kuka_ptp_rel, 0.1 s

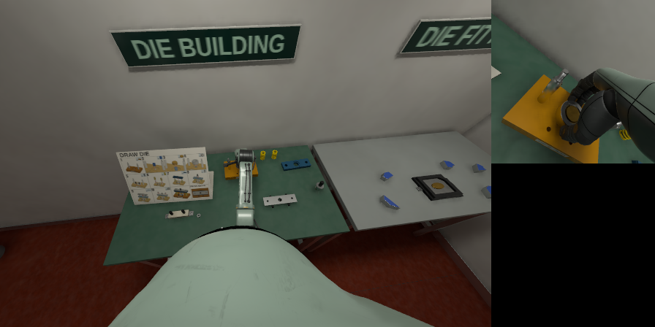R joints 6 19 88 5 -69 -9, 710 -37 51, 3 -2 -100, 100 4 3, 50, tips 20 21 149, 31 89 150, 8 90 150, -14 52 67. Torso joints 723. Base. Head -6 52. Camera 105 -8 846, 61 -6 -79, -10 -99 0

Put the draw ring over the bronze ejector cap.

GRIP(50.0)
SET_thumb({thumb_x -1.1, thumb_y -1.3, thumb_z 0.0})
SET_index({index_x 0.0, index_y 2.0, index_z 0.0})
SET_middle({middle_x 0.0, middle_y 2.0, middle_z 0.0})
